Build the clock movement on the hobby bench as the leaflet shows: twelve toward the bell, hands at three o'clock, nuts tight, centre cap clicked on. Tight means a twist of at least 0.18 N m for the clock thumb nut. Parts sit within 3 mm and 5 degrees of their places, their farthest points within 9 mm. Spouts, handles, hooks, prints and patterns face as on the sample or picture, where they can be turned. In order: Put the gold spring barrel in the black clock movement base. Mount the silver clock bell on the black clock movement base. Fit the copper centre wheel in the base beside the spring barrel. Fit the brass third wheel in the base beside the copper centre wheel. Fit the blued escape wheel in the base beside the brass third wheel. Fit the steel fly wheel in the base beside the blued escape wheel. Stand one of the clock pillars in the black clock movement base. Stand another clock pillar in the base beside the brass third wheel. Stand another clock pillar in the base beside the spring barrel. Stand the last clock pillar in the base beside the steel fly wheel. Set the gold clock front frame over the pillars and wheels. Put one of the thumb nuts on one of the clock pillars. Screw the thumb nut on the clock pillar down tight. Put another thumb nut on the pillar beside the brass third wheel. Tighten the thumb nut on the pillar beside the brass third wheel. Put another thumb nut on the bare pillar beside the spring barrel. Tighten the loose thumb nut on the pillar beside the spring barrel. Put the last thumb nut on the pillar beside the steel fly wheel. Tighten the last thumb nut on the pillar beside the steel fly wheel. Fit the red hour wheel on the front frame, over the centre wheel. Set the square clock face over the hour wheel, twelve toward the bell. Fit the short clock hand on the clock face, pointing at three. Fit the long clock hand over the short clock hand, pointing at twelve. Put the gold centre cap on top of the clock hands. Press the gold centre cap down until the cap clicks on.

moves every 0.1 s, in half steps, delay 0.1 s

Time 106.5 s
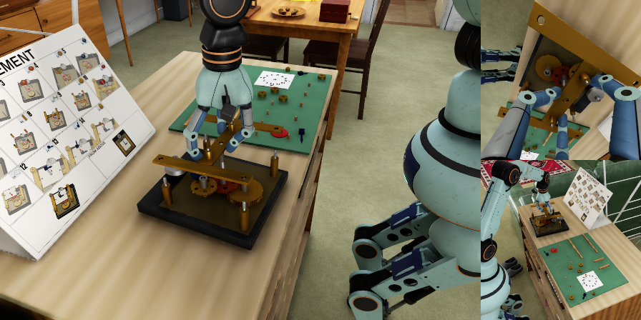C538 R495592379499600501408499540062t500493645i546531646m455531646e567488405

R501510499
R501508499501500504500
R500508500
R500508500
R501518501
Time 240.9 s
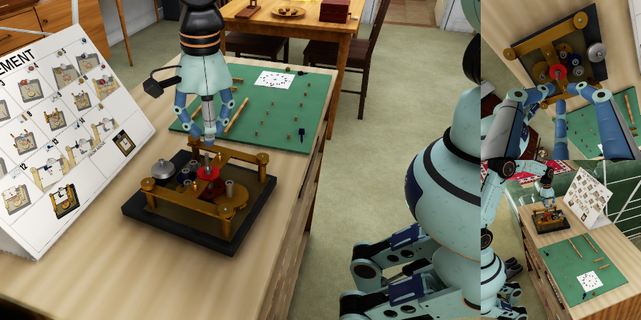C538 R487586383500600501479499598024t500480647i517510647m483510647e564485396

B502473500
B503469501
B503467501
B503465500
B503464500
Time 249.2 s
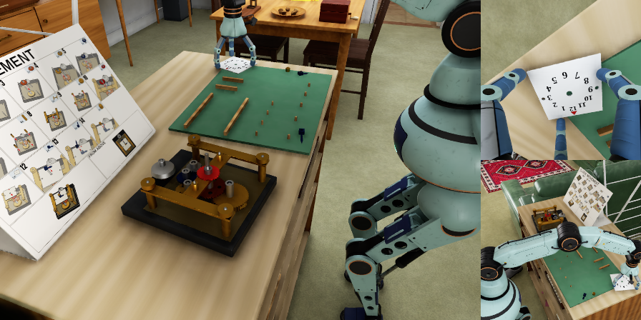C538 R495621551501600500514499401121t500432646i560534646m441534646e559530500

R488502508500498500500
R481502512i497498501
R480502514
R481502512500498503500
R486500511i497499501
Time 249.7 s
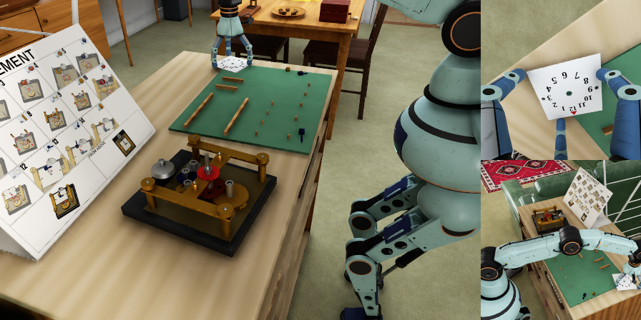C538 R492621553501600499515499401121t500432646i559534647m441534646e557538502

R491496508
R496490504500508500500
R499488501500544500500
R501488499500582500500i501500500
R503492497500600500500i502501499
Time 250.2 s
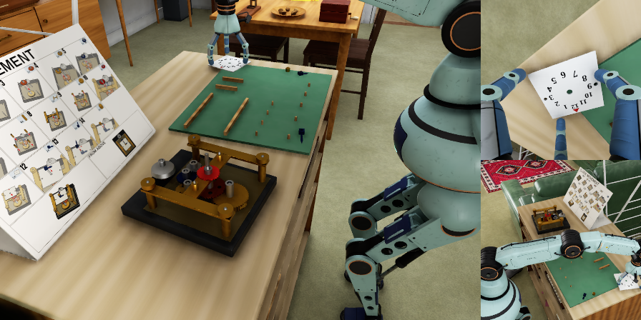C538 R490619554501600499502499400119t500432646i557533647m441534646e557540503

R503496497500602500500
R501498499499602499500i502501499
R501500499499600499500
R503500500499600499500
R503498497500598500500
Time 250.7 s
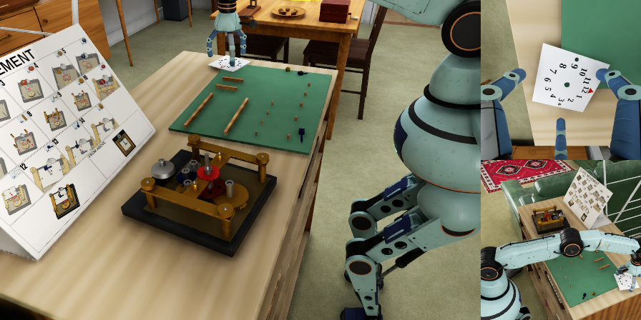C538 R491618554500600499415500448121t500432646i559534646m441534646e558537502

R503500497500596500500
R501498499499596501500
R501500499497596500500
R503500500499596499500
R501500499499594499500
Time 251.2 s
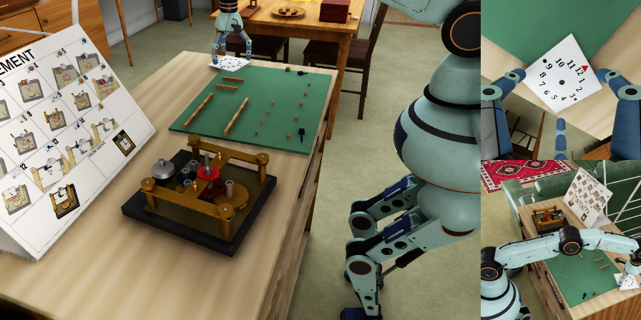C538 R491618553499600499406500535121t500432646i559534646m441534646e558535502

R501498499499592499500
R503500497499592499500
R503500497500592500500
R501498499500592500500
R501498499499590499500
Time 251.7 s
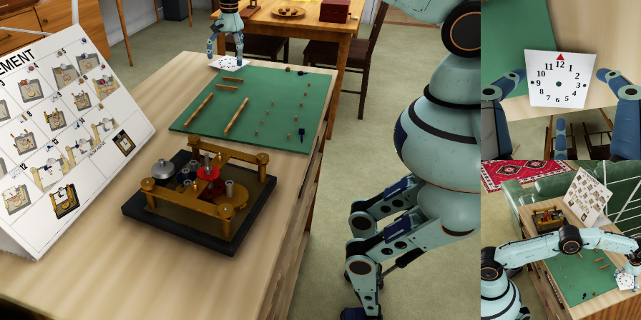C538 R492617553499600499467500594121t500432646i559534646m441534646e558532501

R501500499499590499500
R501500499500588497500
R504498499500578497500
R504500499500564500500
R501500499500544500500
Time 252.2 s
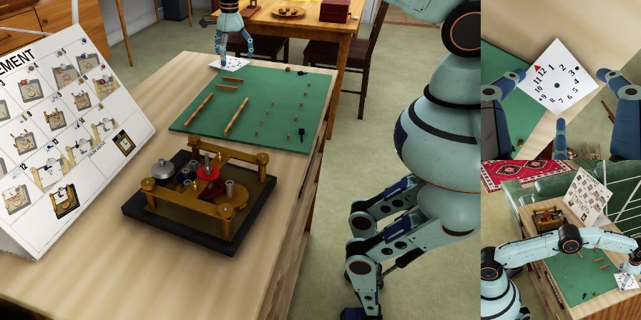C538 R492617552500600500538500592121t500432646i559534646m441534646e558532501

R501500499500526500500
R500500500500514500500
hold
hold
R499502499500502500500t500494500i504502500m495503500
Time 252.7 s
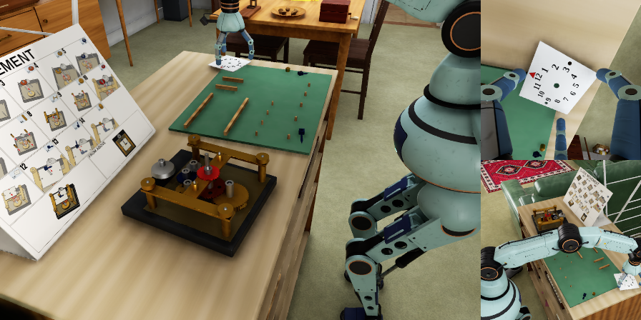C538 R493617552500600500560500580121t500432646i559534646m441534646e559531501

R499506496500504500500i505503500
R500512497t500495500
R500518500
R499520501
R499520501
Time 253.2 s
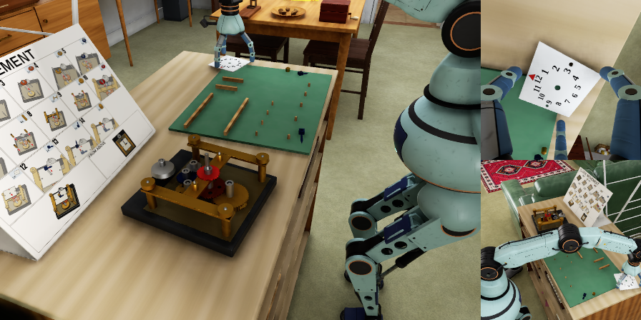C538 R493620552500600500561500579133t500426646i564537646m436537646e558533501

R500514500
R500510500
hold
hold
hold
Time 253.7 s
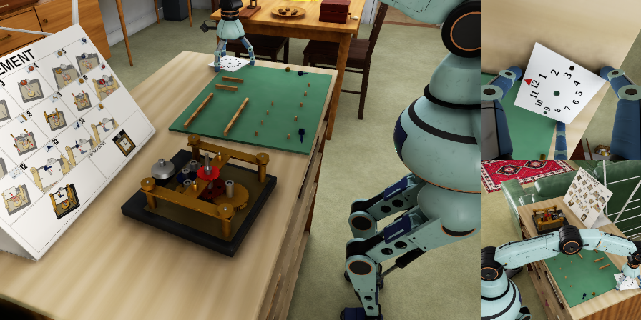C538 R492623552500600500561500579133t500426646i564537646m436537646e558534501

Rt500507500i490494500m510494500
hold
Rt500505500i495497500m505497500
Rt500500501i496499501m504499501
Rt500503501i491496502m509496502
Rt500506502i488494503m512494503
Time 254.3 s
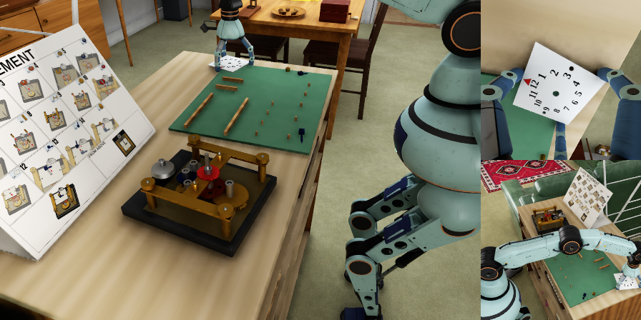C538 R492623552500600500561500579125t500429647i561535646m439535646e558534501

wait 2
R500496500
R500484500i488495502
R500468489500494500500
R499456467500482500500m512496502
R497454439500464500500
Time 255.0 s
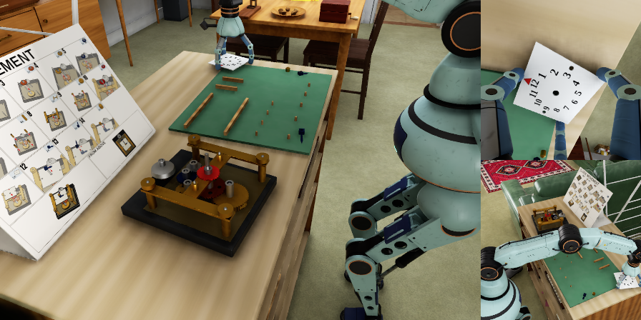C538 R492618550500600500558500581123t500430648i560534647m439534647e558528499

R497462407500444500500
R496470385500430500500
R496476377500420500500
R497478378500414500500
R497480384500412500500i488497502
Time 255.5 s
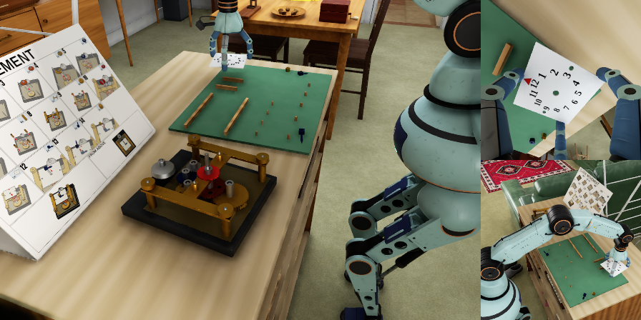C538 R492610526500600500509500600123t500430648i560534647m439534647e560511486

R496480391500410500500
R497482398499412499500
R495482399499410499500
R495482402500410500500
R498482405500412500500
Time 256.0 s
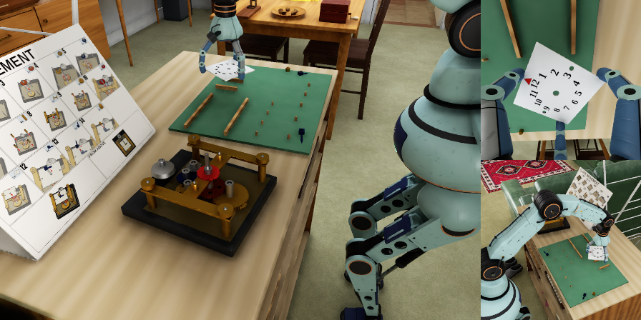C538 R491605494500600501425499566123t500431648i560534647m439534647e563499469

R498484408499412499500
R497484409499410499500
R497484409500410500500
R497482409500410500500
R498484411500412500500
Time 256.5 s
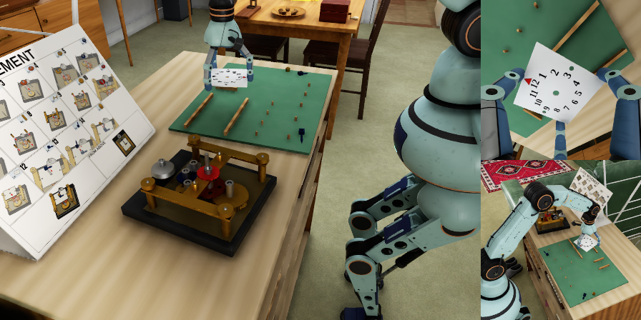C538 R490600469499600501401499488123t500431648i560534647m439534647e565494458

R497484409500410500500
R498484408500410500500
R498484408500412500500t500504500m513497501
R498484408500412500500
R497484407499412499500
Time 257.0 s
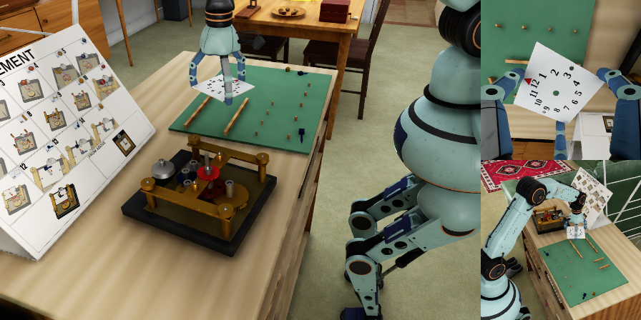C538 R489596444499600501443500418123t500431647i561534647m439535646e566492448

R497484404499410499500
R497484401500410500500
R498482397500410500500
R496480391499410501500
R496480385499410501500
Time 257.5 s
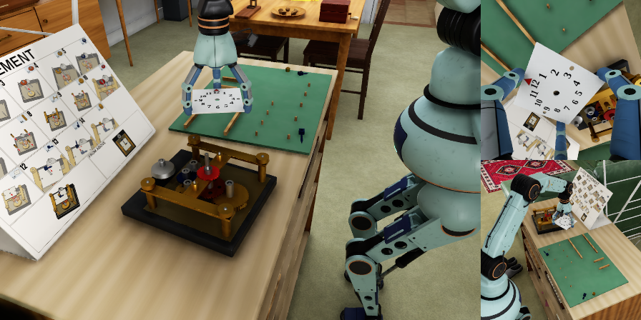C538 R488591417500600501523501403123t500431647i561535647m439535646e565494436

R496480380500414500500
R496480377500420500500
R497486384499430501500
R498496405499446501500
R497508433499464499500
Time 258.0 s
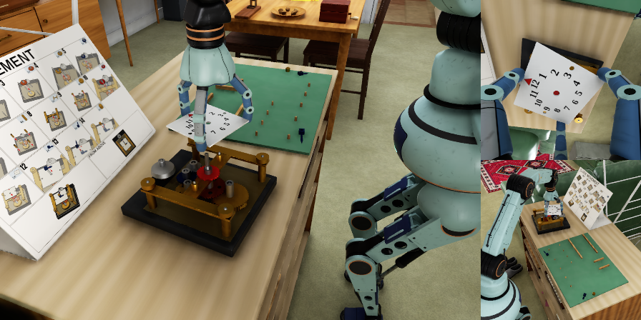C538 R487587385500600500583501444123t500431647i561535647m439535646e562502421

R498518463499480499500
R499520484499490501500
R500512494499496501500
R500506497
hold
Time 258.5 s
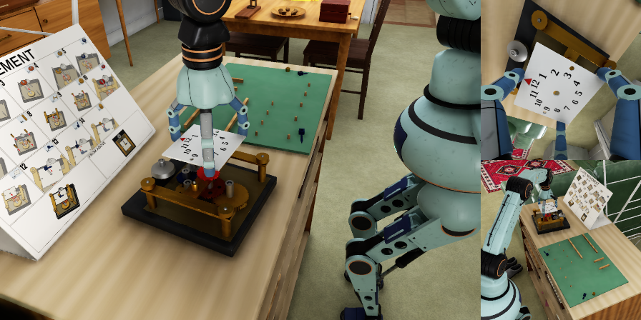C538 R487590377500600500590500457123t500431647i561535647m439535646e561506418

hold
hold
R501506501501502499500
R501512501503504500500
R500514500
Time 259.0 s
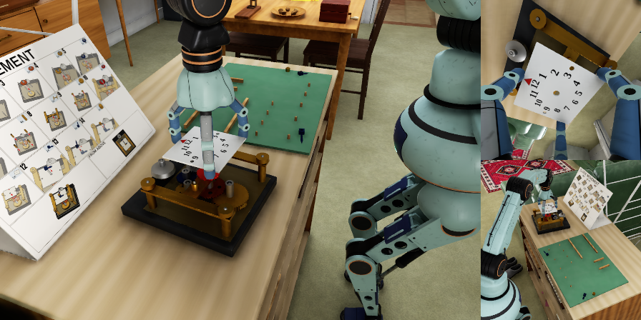C538 R487592377500600501590500456123t500431647i561535647m439535646e560506418

R501512501503502500500i487497501m513495502
R501510501
R500510500500500500500
R500512500
R500516500
